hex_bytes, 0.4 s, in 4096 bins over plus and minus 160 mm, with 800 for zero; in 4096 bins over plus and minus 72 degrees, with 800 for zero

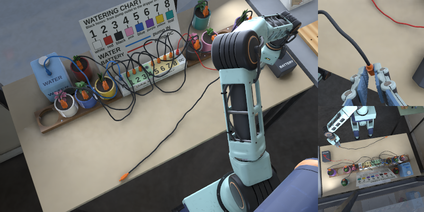R 388 1018 602, -2 100 1, 38 0 92, 14. Base. Camera 1200, -1 92 40, 100 1 0

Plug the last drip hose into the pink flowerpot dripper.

B348F9759722AAAAF0F12800800800
